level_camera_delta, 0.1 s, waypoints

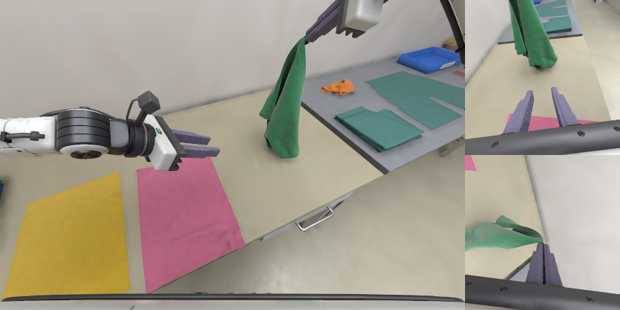R 203 136 514, -17 66 73, 10 -72 68, 1. L -62 338 314, 63 62 47, 57 5 -82, 39. Base. Head 0 50. Camera 1367, 0 77 64, 100 0 0

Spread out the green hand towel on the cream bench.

R473470489499490489499 L502496508503494491500 B500500500 E499499
